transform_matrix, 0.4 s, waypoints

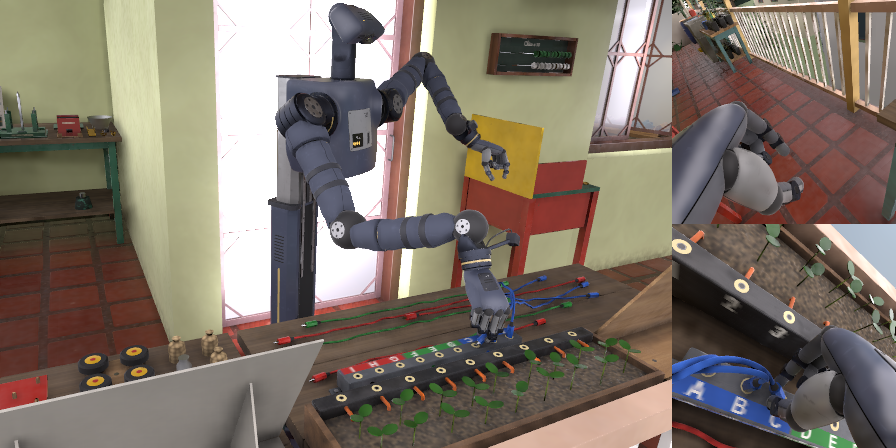R 660 -364 59, -10 6 -99, 80 -59 -11, 3, tips 15 33 125, 17 57 126, 6 44 72, -10 40 64, -21 40 58. L 419 414 212, 36 -15 -92, -74 -65 -18, 15, tips 15 -26 124, 15 -68 125, 7 -44 74, -10 -40 66, -22 -39 60. Base. Camera 919 -1349 611, -51 80 -32, 83 55 4
right matrix: 0.595 0.798 -0.096 0.660 0.804 -0.592 0.060 -0.364 -0.009 -0.113 -0.994 0.059; gripper: 0.003; thumb: 0.015 0.033 0.125; index: 0.017 0.057 0.126; middle: 0.006 0.044 0.072; ring: -0.010 0.040 0.064; little: -0.021 0.040 0.058
left matrix: 0.572 -0.737 0.359 0.419 -0.744 -0.651 -0.152 0.414 0.346 -0.180 -0.921 0.212; gripper: 0.015; thumb: 0.015 -0.026 0.124; index: 0.015 -0.068 0.125; middle: 0.007 -0.044 0.074; ring: -0.010 -0.040 0.066; little: -0.022 -0.039 0.060
base: 0.000 0.000 0.000

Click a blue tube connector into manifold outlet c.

right gripper: 0.000; thumb: 0.017 0.047 0.119; index: 0.019 0.044 0.121; middle: 0.006 0.044 0.069; ring: -0.010 0.040 0.060; little: -0.021 0.040 0.055
left middle: 0.006 -0.044 0.074; ring: -0.010 -0.039 0.066; little: -0.021 -0.039 0.060
